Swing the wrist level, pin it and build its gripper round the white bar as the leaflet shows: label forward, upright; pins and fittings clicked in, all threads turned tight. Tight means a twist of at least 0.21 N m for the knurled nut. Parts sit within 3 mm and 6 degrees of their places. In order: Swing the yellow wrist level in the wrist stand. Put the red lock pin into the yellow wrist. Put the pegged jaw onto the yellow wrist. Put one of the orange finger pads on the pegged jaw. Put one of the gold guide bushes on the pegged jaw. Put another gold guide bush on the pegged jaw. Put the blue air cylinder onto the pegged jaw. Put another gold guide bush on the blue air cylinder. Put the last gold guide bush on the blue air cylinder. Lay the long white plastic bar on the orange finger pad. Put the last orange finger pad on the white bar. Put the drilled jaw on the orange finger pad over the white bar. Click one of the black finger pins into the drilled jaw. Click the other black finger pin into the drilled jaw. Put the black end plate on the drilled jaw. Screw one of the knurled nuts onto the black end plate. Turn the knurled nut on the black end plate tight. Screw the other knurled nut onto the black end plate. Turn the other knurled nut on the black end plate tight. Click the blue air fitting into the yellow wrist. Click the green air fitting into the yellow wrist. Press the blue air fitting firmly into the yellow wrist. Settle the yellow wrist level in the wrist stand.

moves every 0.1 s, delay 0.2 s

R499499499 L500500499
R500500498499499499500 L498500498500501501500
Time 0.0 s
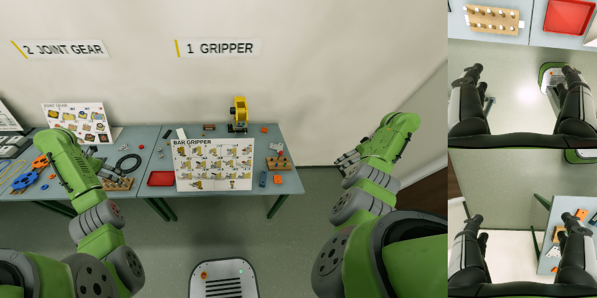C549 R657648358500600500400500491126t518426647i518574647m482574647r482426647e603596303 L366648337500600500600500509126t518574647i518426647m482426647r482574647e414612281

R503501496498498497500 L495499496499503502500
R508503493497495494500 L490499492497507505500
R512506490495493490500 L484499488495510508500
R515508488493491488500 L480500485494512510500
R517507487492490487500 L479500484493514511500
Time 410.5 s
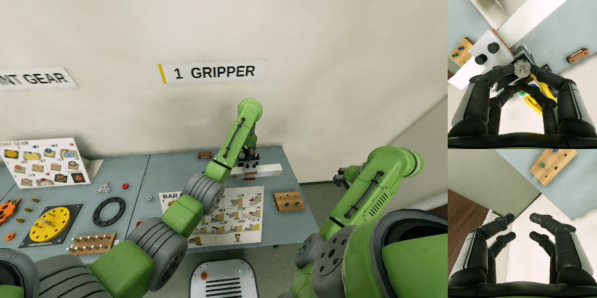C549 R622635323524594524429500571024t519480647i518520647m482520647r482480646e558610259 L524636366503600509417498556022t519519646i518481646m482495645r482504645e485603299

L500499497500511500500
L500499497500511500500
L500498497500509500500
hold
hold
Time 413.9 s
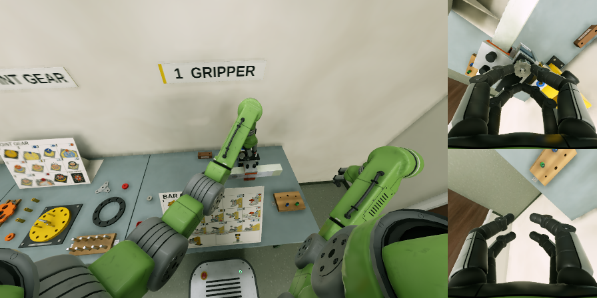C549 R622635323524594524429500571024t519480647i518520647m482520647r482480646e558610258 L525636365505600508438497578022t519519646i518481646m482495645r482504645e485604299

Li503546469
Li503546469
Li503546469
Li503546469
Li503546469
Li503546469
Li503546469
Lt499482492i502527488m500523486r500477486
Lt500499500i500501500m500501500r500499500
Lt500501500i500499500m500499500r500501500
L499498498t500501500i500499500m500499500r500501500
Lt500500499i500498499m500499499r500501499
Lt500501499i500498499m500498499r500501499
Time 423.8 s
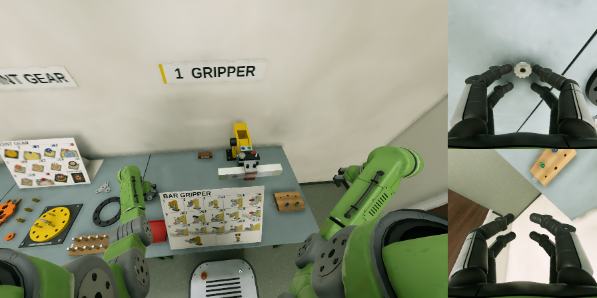C549 R623635324524594524429500571024t519480647i518520647m482520647r482480646e559610259 L390711347497600506409500458031t519523646i518476646m482477646r482523646e429632277

Lt500501500i500499500m500504500r500495500
Lm500504500r500495500
Lm500504500r500495500
Lm500504500r500495500
Lm500504500r500495500
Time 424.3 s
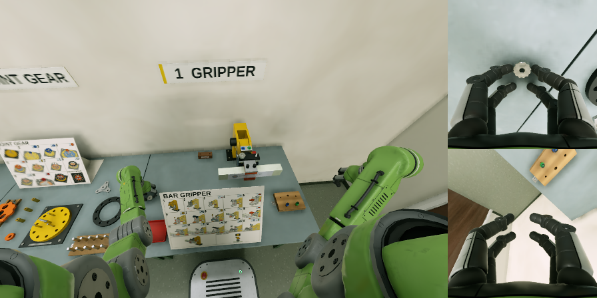C549 R623635324524594524429500571024t519480647i518520647m482520647r482480646e559610259 L390711347497600506409500458029t519522647i518476647m482483646r482516646e429632277

Lm500504500r500495500
Lm500504500r500495500
Lm500504500r500495500
Lm500504500r500495500
Lm500505500
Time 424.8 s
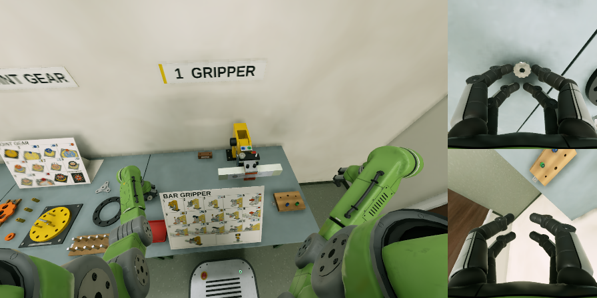C549 R623635324524594524429500571024t519480647i518520647m482520647r482480646e559610259 L390711347497600506409500458030t519522647i518476646m482488646r482508647e429632277

Lm500505500
Lt500499500m500503500
Lt500486495i500519493m500518490r500480489
Lt500498500i500502500m500504499r500498499
Lt500494498i500508498m500511495r500490495
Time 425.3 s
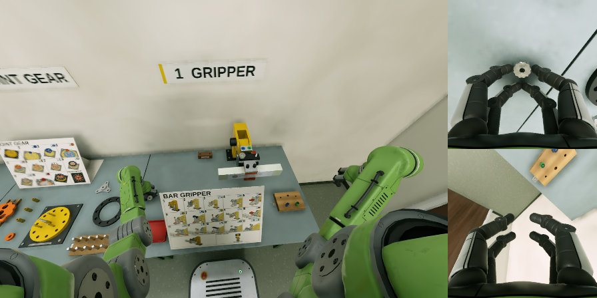C549 R623635324524594524429500571024t519480647i518520647m482520647r482480646e559610259 L390711347497600506409500458028t519521647i518477646m482493647r482506647e429632277

Lt500481492i500527489m500528484r500472483
Lt500469483i500543475m500542467r500458466
Lt500467481i500545471m500544463r500456462
Li500545471m500544463r500456462
hold
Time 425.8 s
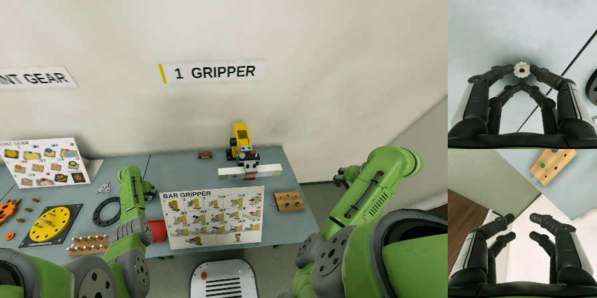C549 R623635324524594524429500571024t519480647i518520647m482520647r482480646e559610259 L390711347497600506409500458022t519518646i518479646m482495646r482504646e429632277

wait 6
L500496499
L500493499
L500489499
L501486499
L500484499
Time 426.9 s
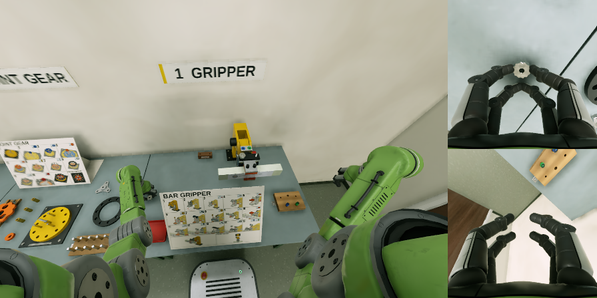C549 R623635324524594524429500571024t519480647i518520647m482520647r482480646e559610259 L390710347497600506409500458022t519517645i518479646m482495646r482504646e429632277

L500485499
L500490499500500500500
L500493500
L500496500
hold
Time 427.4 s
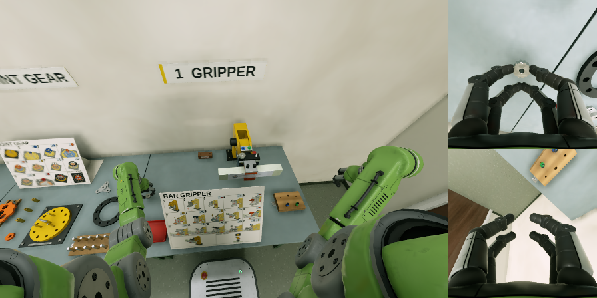C549 R623635324524594524429500571024t519480647i518520647m482520647r482480646e559610259 L390703346497600506409500458022t519517645i518479646m482495646r482504646e430632276

hold
L504492499500499500500
L509484500500497500500
L517473501500495500500
L524462502500493500500
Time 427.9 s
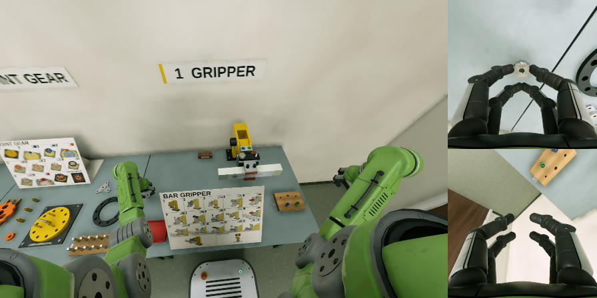C549 R623635324524594524429500571024t519480647i518520647m482520647r482480646e559610259 L390701347497600506409500458022t519517645i518479646m482495646r482504646e430631276

L529455503500492500500
L530453503500491499500
L530453503500491499500
L530453503500491499500
L530453503500491499500
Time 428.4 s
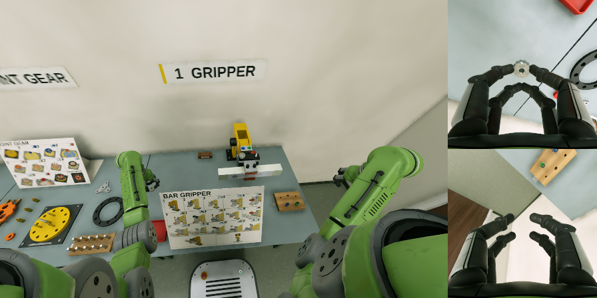C549 R623635324524594524429500571024t519480647i518520647m482520647r482480646e559610259 L402682348496600507416500446022t519517645i518479646m482495646r482504646e436629273

L530453503500491499500
L531453503499491499500
L532454503499491499500
L534456504500491499500
L537459504500490499500
